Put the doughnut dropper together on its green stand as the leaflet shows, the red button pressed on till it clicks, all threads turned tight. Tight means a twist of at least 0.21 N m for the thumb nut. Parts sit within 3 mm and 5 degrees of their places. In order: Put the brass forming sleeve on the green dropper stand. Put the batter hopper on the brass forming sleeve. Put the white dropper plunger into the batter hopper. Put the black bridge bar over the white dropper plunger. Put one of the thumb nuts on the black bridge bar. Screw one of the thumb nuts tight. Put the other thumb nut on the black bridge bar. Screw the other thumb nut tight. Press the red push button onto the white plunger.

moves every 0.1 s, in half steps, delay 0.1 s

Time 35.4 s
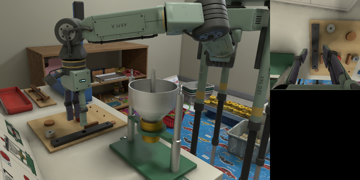C518 R460571399500600500434500575048e550501402

hold
R500524500500502500500e501526488
R500548500e501544482
R500554500
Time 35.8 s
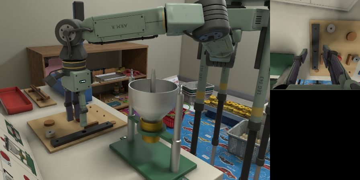C518 R460573399500600500435500576048e550503401

R498540501
R501522502
hold
hold
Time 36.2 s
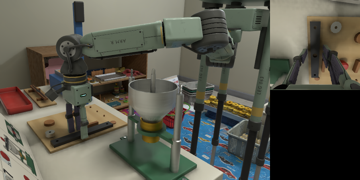C518 R460582399500600500435500576048e550509399

hold
R500500500500500500466
hold
hold
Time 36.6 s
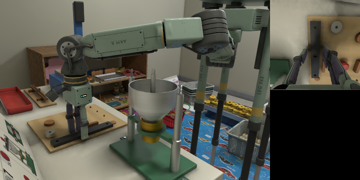C518 R460582399500600500435500576045e550509399

hold
hold
hold
hold
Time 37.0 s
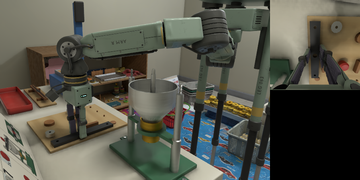C518 R460582399500600500435500576028e550509399

hold
hold
hold
R500468500500496500500
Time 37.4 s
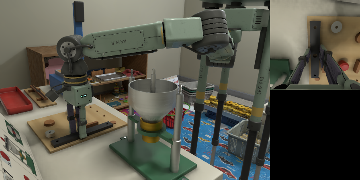C518 R460582399500600500435500576027e550509399

R499432498500488500500
R493406494500478500500e499472512
R489400490500470500500e490482513
R482400479500466500500
